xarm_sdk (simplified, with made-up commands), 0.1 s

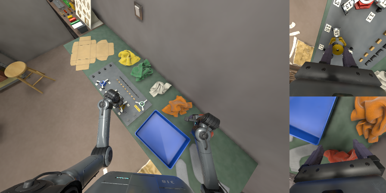R 299 -330 144, 0 0 -100, 100 0 0, 94. L 439 231 68, 0 0 -100, 87 -50 0, 35. Base. Camera 216 4 869, 36 2 -93, 7 -100 0
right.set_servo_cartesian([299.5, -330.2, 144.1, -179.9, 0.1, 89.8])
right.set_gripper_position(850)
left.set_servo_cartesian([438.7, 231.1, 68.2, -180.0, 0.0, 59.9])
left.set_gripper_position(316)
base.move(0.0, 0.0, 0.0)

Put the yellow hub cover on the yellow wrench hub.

right.set_servo_cartesian([299.4, -330.2, 143.7, -179.8, 0.0, 89.8])
left.set_servo_cartesian([437.8, 231.0, 65.2, -180.0, 0.0, 59.9])
left.set_gripper_position(225)
base.move(-0.1, 0.0, 0.0)
